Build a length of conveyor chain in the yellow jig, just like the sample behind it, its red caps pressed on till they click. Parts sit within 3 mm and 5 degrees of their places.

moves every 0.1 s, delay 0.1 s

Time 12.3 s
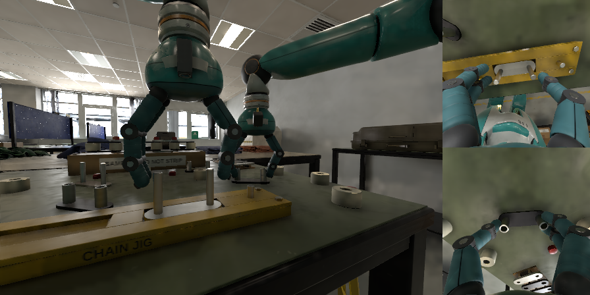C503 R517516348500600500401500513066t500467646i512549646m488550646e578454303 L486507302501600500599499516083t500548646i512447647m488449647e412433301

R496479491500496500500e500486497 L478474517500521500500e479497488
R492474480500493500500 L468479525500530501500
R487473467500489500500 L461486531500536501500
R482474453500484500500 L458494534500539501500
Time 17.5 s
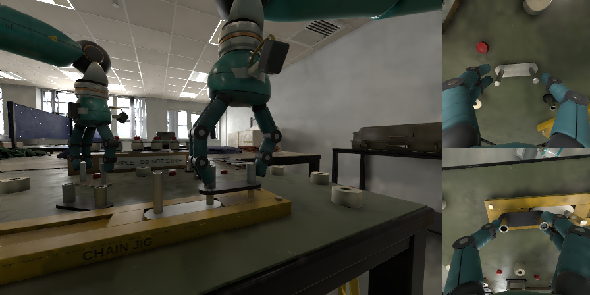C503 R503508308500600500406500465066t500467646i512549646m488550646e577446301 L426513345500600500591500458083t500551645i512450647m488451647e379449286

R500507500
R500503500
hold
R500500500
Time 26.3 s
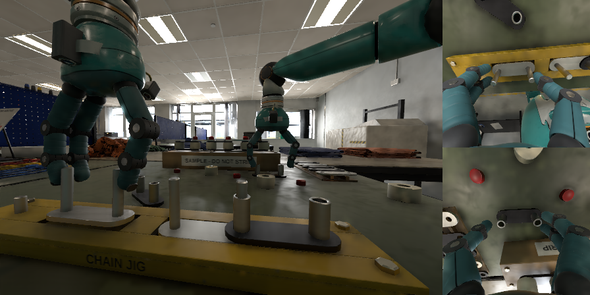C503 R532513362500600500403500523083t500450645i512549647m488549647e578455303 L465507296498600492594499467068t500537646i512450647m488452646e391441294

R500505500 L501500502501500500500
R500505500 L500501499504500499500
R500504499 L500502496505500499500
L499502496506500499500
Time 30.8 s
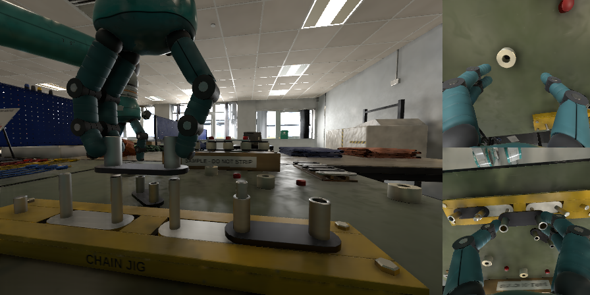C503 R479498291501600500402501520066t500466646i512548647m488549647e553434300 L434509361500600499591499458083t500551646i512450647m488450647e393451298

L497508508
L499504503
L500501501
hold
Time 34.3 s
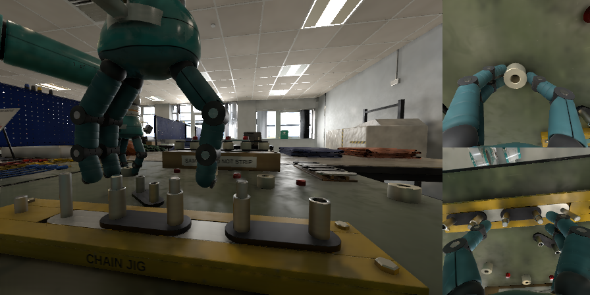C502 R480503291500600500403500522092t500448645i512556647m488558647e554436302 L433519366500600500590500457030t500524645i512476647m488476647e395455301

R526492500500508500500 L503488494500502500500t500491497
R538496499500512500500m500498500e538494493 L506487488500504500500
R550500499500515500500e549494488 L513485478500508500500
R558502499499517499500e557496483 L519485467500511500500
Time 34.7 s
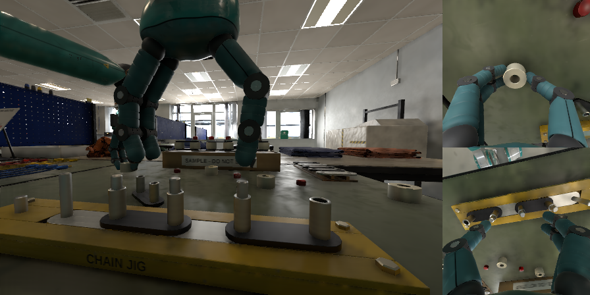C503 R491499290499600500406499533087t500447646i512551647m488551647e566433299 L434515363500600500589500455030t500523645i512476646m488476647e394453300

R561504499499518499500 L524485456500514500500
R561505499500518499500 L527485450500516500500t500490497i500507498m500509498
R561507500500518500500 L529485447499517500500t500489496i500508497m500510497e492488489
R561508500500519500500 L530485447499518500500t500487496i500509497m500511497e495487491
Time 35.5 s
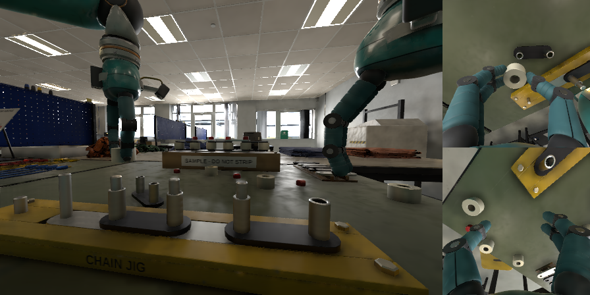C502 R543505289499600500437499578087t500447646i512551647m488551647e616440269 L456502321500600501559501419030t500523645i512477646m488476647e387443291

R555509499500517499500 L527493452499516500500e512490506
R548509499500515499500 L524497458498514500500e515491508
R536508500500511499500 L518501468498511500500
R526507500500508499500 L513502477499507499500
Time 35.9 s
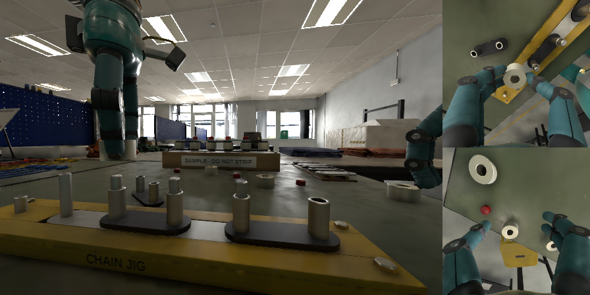C502 R567509288499600500458500591087t500447646i512551647m488551647e629446245 L467499300499600501538501408030t500523645i512477646m488476647e392439293

R516506500500505499500 L508504486499504499500
R509504500 L505504493500503500500
R504503500 L502503497
hold
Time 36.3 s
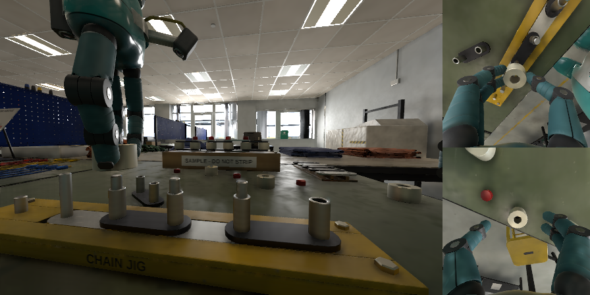C502 R576512288500600500466500594087t500447646i512551647m488551647e631448237 L470501293500600500530500405030t500523645i512477646m488476647e395438295

L500500500
hold
hold
R499501501t500507500i500492500m500492500 L500501500
R498504501t500511500i500488500m500489500 L500502500
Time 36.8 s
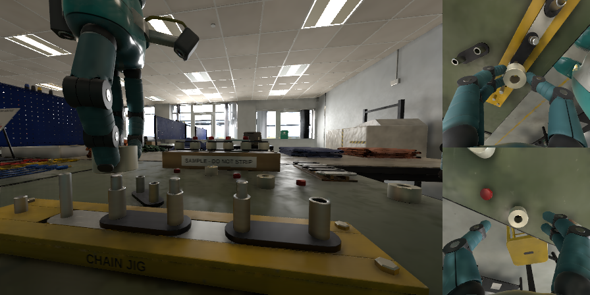C502 R576512288500600500466500594087t500447646i512551647m488551647e631448237 L471501293500600500530500405029t500523645i512477646m488476647e396438296

R499507501i500488500m500489500 L500504500
R500509500t500507500i500488500m500489500 L500505500
R500510499t500505500i500489500m500488500 L500507500
R500509500t500504500i500495500m500495500 L500509500
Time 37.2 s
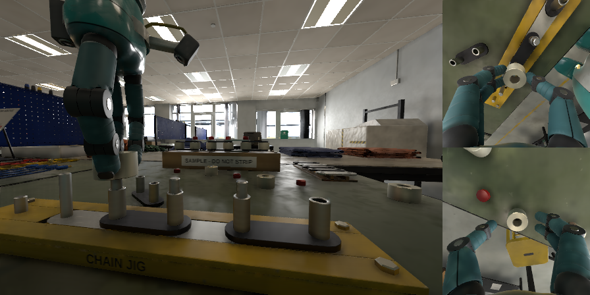C503 R575515288500600500466500594063t500458646i512537647m488538647e630448238 L471503293500600500530500405029t500523645i512477646m488476647e396439296

R500507500t500509500i500495500m500495500 L500510500
R500505500t500503499m500498499 L500512500
Rt500507499i500493499m500493499 L500513500
Rt500501500i500499500m500499500 L500512500
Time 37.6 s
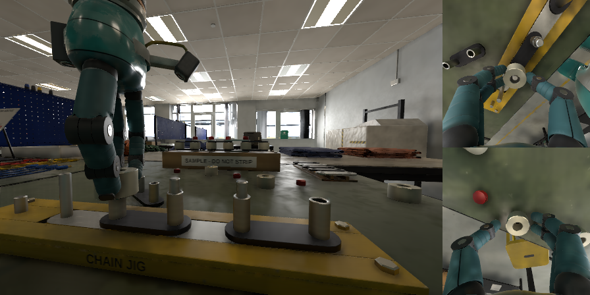C502 R575518288500600500466500594050t500465645i512531647m488532647e631449239 L471508293500600500530500405030t500523645i512477646m488476647e396441297

Rt500506499i500496499m500497499 L500511500e500501501
Rt500502500i500502500m500501500 L500509500e500501501
R500500500 L500506500
L500504500
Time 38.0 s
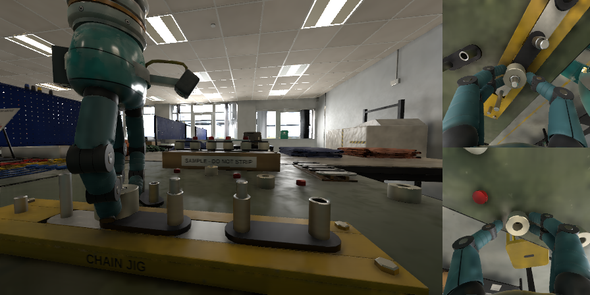C502 R576518288500600500466500594043t500469645i512529646m488529646e630449239 L471512293500600500530500405029t500523645i512477646m488476647e396443298

hold
hold
Rt500503500i500496500m500497500 Lt500491497i500507498m500509498
Rt500504500m500496500 L500499500t500497499i500502499m500503499
Ri500496500 Lt500501500i500499500m500499500
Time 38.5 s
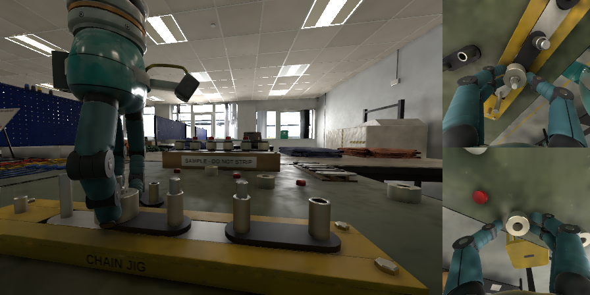C502 R575518288500600500466500594044t500469645i512530646m488530646e630449239 L471513293500600500530500405030t500523645i512477646m488476647e396444298

Rt500504500i500496500m500496500 L500497501t500502500i500498500m500498500
Rt500504500i500496500m500496500 L500489501t500503500i500497500m500497500
Ri500496500m500496500 L500481501500499500500t500504500i500496500m500496500
Rt500504500i500496500m500496500 L499475506500497500500t500513500i500488500m500489500
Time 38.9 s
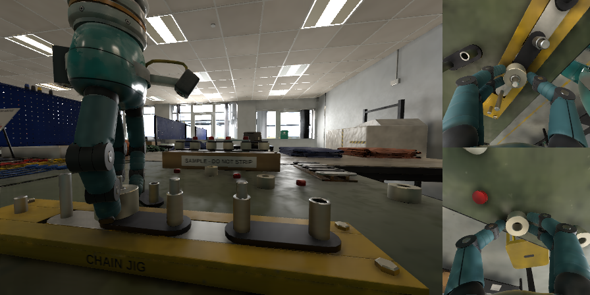C503 R575518288500600500466500594034t500474645i512525646m488525646e631449239 L471511293500600500530500405034t500526645i512475646m488474647e396443298

Rt500501500i500499500m500499500 L497473513500494500500t500520500i500481500m500481500
Rt500506498i500496499m500496499 L495480524499488500500t500521500i500480500m500480500
Rt500511497i500492498m500492498 L494492534499483500500e496499497
R499497500t500513496i500491497m500491497 L492506540500480500500e497504500
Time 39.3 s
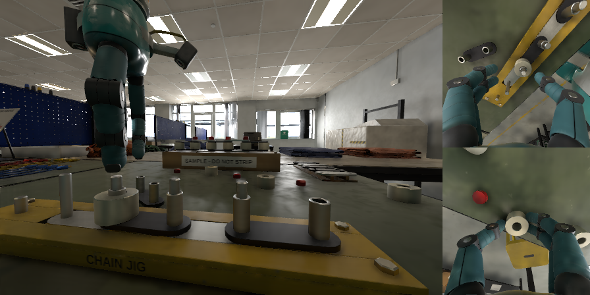C502 R575518288500600500466500594032t500475645i512524647m488524646e630449239 L470500299500600500540500408068t500544646i512458647m488458647e394440295

R498492500i500490497m500490497 L492515541501480500500i500497500e499510504
R493488501500501500500t500512496 L493520534501483500500e500511505
R485486502 L495520525500488500500e501510505
R472485504 L497515516501493500500
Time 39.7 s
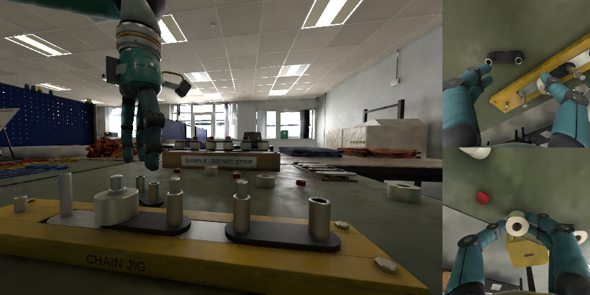C502 R574515288500600500467500594030t500476645i512523646m488523646e630448239 L467505315500600500564500423082t500550645i512451646m488451647e394443297

R459484504 L499509509501496500500
R446484503500501501500e476485553 L499504503
R438484501e465480559
R435486497e456479559
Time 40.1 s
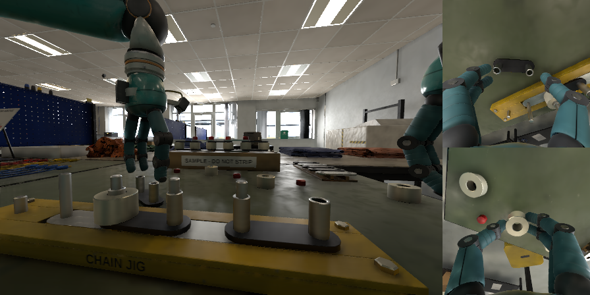C503 R557508290500600500467500594030t500476645i512523646m488523646e624444257 L466510320500600500570500428082t500550645i512451646m488451647e394445298

R435487492500501501500e451479553
R442490489e452481542 L500500500
R450493488500501501500
R462498490
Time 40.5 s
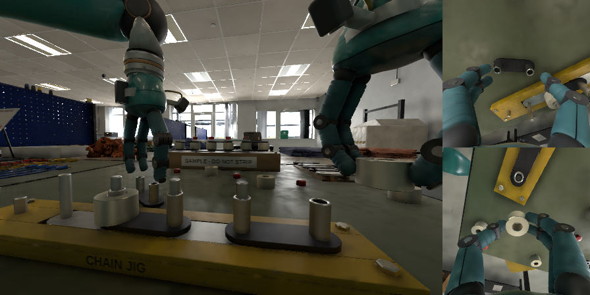C503 R530503288501600500469500595030t500476645i512523646m488523646e604435280 L466510320500600500569500428082t500550645i512451646m488451647e394445298

R472501492500501501500
R483504495
R491505497
hold
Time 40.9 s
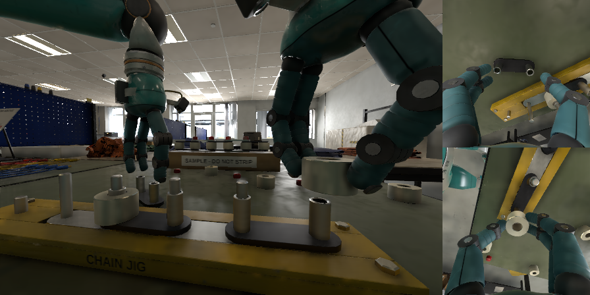C503 R517503284500600500470500595030t500476645i512523646m488523646e591432289 L466510320500600500569500428082t500550645i512451646m488451647e394445298

R499501500
hold
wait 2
R500501500 L500502500
R500503501 L500505500500501500500
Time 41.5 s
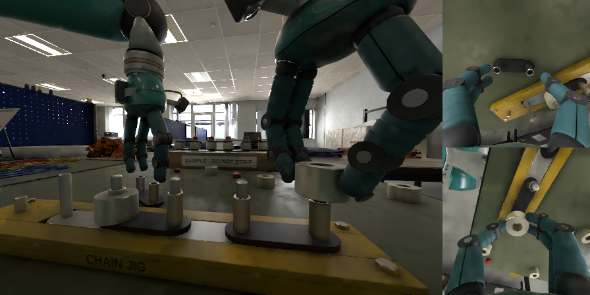C503 R516504284500600500470500595030t500476645i512523646m488523646e590432290 L466510320500600500569500428082t500550645i512451646m488451647e394445298

R500504501 L501508500
R500505500 L501510500
R500508499 L500511500
R500510500 L499511500
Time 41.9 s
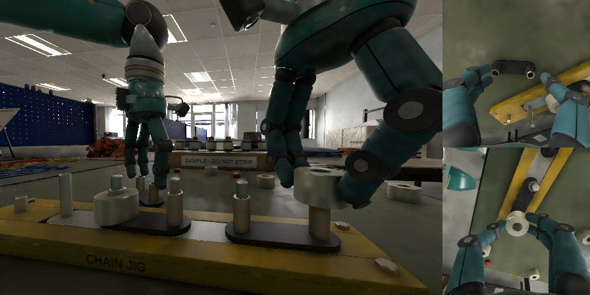C503 R516505284500600500470500595030t500476645i512523646m488523646e589433290 L466513320500600500569500427082t500550645i512451646m488451647e395446298

R500510500 L500509500
R500510500 L500506500
R500510500
R500508500
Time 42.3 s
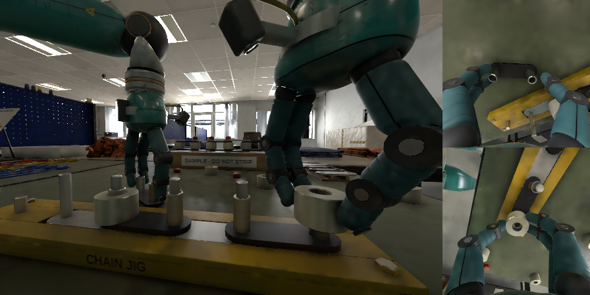C503 R516510284500600500470500595030t500476645i512523646m488523646e589435292 L466517320500600500569500427082t500550645i512451646m488451647e395448299

R500505500e499501501
R500503500e499499500
R500502500e499499500
hold
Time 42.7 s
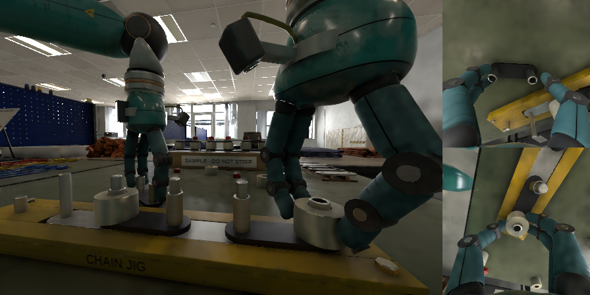C503 R516512284500600500470500595030t500476645i512523646m488523646e588436292 L466517320500600500569500427082t500550645i512451646m488451647e394448299

hold
hold
Lt500488500i500503500m500503500
Lt500487500
Lt500487500
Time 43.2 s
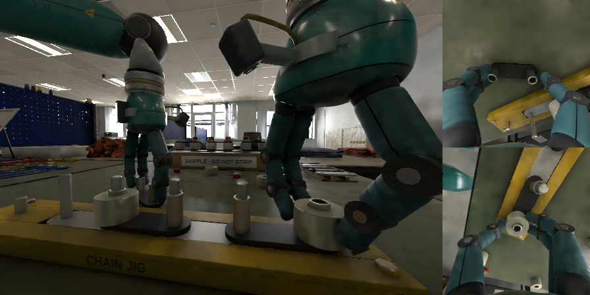C502 R516512284500600500470500595030t500476645i512523646m488523646e588436292 L466517320500600500569500427080t500549646i512451646m488451647e394448299

Lt500490500
Lt500489499i500502500
Lt500487498i500504500m500502499
Lt500487498i500506500m500504499
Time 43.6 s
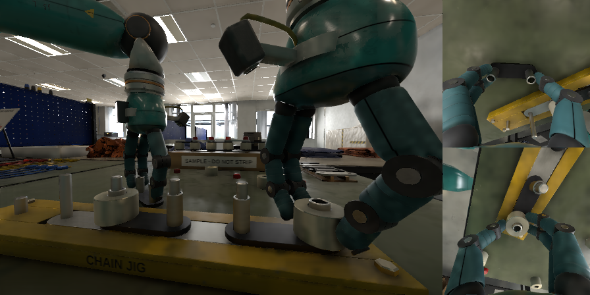C502 R516512284500600500470500595030t500476645i512523646m488523646e588436292 L466517320500600500569500427068t500538646i512452646m488452647e394448299

Lt500487498i500508501m500506500
Li500509500m500509500
Lt500487498i500510500
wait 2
R500500500t500506499i500495499m500495499 L499490498500498500500
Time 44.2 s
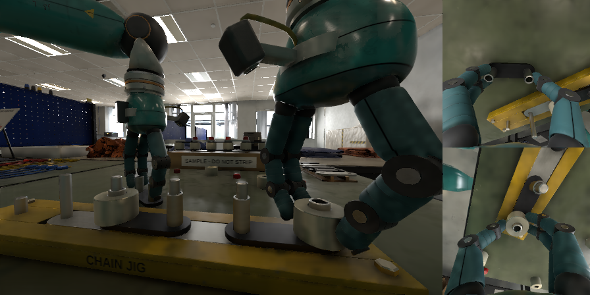C502 R516512284500600500470500595030t500476645i512523646m488523646e588436292 L466517320500600500569500427066t500534646i512450646m488451646e394448299

Rt500499500i500499500m500499500 L496480495500496500500
R500500500t500499500i500502500m500502500 L492472488500491500500
R500498500t500498500i500503500m500503500 L487469481500485500500
R500494500t500497500i500504500m500504500 L481468472500479500500e480481475
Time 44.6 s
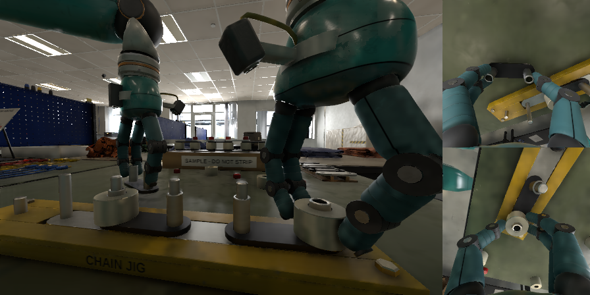C503 R516512284500600500470500595033t500475645i512524646m488524646e588436292 L464510317500600500574500433066t500534646i512450646m488451646e392445296

R501489500t500495500i500505500m500505500 L478471467500475500500e476482470
R505486503t500495500 L478479467500475500500
R512485507i500503500 L480487471499478500500
R522488514 L485496478499483500500
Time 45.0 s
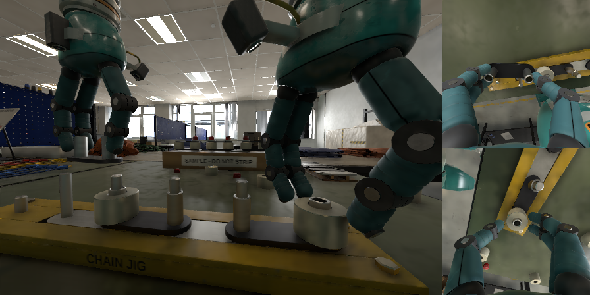C502 R517508285500600500470500595042t500470645i512529646m488529646e590434290 L455498305500600501592500462066t500534646i512450646m488451646e382438285

R532492519 L490502484499488500500
R542497525500499500500 L494505491500493500500
R549500529500499499500e540511470 L497506495500496500500
R552503530500499499500e534511469 L499504498
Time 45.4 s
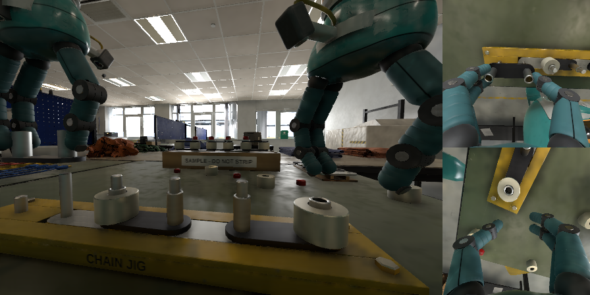C502 R530504292499600500469500595045t500469645i512530646m488530646e604437281 L450498297500600500598500480066t500534646i512450646m488451646e377439278

R551505530500499499500
R551507530500499499500
R551507530
R547508527501499499500
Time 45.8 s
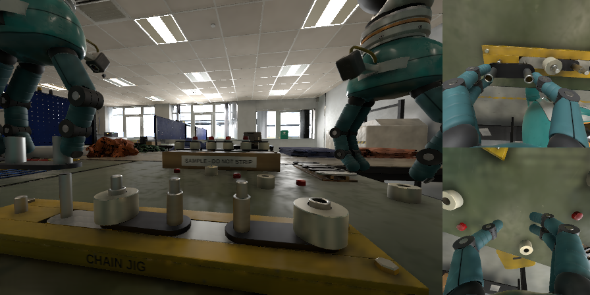C503 R553506305499600500468500595045t500469645i512530646m488530646e618443268 L449499297500600500598500482066t500534646i512450646m488451646e376439278

R540509524 L500500500
R530508518500499499500
R522507513
R514506508
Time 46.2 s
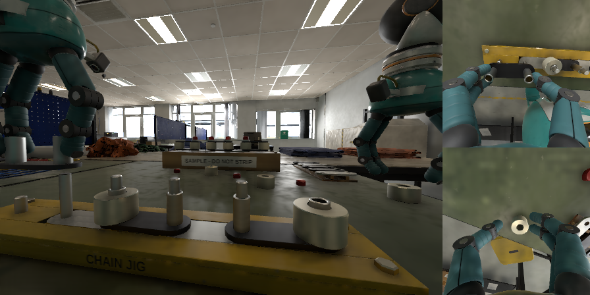C502 R570510315500600499467500594045t500469645i512530646m488530646e623447262 L449499297500600500598500482066t500534646i512450646m488451646e376439278

R507505505
R502503502
hold
R500500500
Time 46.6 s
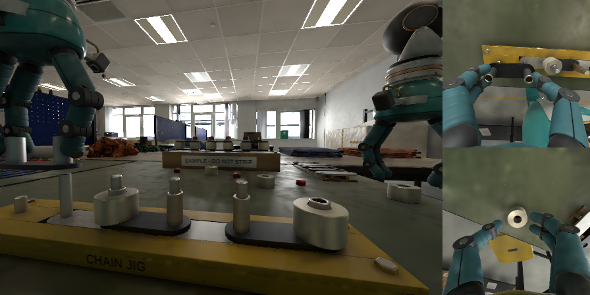C503 R574512318500600500466500594045t500469645i512530646m488530646e623448261 L449499297500600500598500482066t500534646i512450646m488451646e376439278

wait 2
R500502500 L501501500
R500504500 L502502500500502500500
R500507499 L501504500
R499509499 L500505500
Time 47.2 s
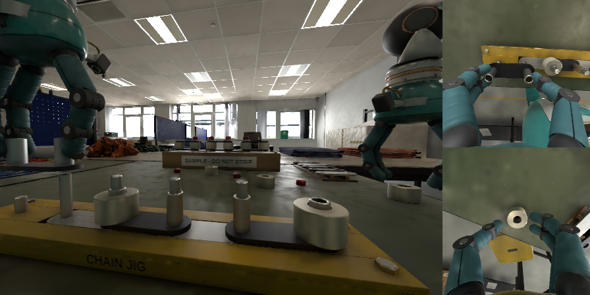C502 R575513318500600500466500594045t500469645i512530646m488530646e623448261 L450499297500600500598500480066t500534646i512450646m488451646e377439278

R500510500 L500507500
R500510500 L500509500
R500508500e500499500 L500512500
R500505500e499497500 L500513500
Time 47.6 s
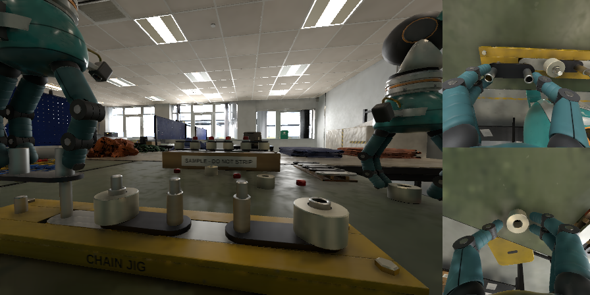C503 R574517318500600500467500594045t500469645i512530646m488530646e623449262 L450503297500600500598500480066t500534646i512450646m488451646e377440279

L500514500
L500513500
L500512500
L500510500e502500502
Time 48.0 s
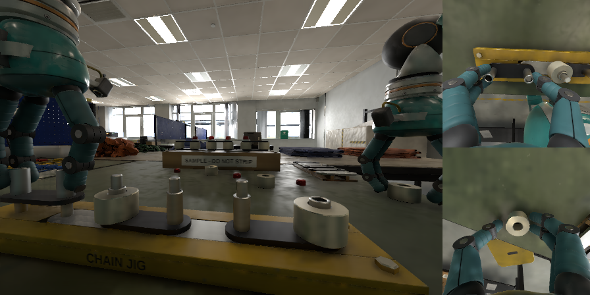C503 R574518318500600500466500594045t500469645i512530646m488530646e623448262 L450509297500600500598500480066t500534646i512450646m488451646e377442280

L500507500
L500503500
L500502500
hold
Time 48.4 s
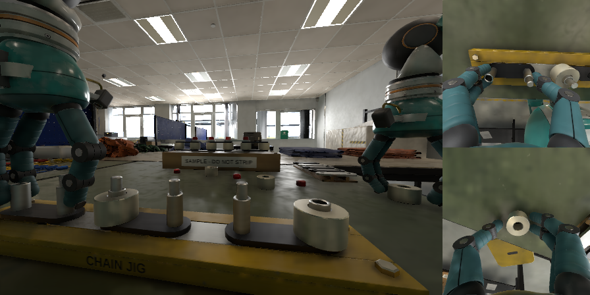C502 R574518318500600500467500594045t500469645i512530646m488530646e623448262 L450512297500600500598500480066t500534646i512450646m488451646e377443281

hold
Rt500504500i500496500m500496500 Lt500491498i500508500m500507500
Ri500495500 L500499500t500497500i500503500m500502500
Rt500505500m500495500 Lt500501500i500499500m500499500
Rt500504500i500495500m500496500 L500498501t500502500i500498500m500498500
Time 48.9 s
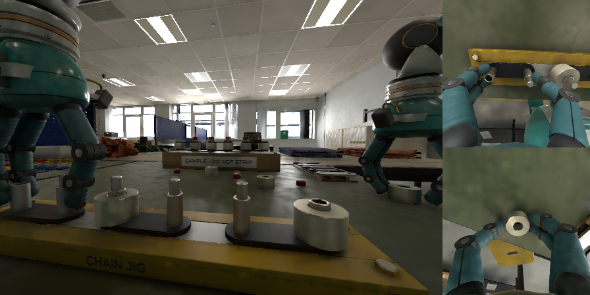C503 R574518318500600500466500594038t500472645i512527646m488527646e623448262 L450512297500600500598500480068t500535646i512450646m488450646e377443281

Rt500504500i500495500m500496500 Lt500503500i500497500m500497500
Rt500504500i500495500m500496500 L500497500t500504500i500496500m500496500
Rt500499500i500501500m500495500 L500490500t500517499i500491500m500491500
Rt500503499i500498499m500498499 L501483500t500515499i500493500
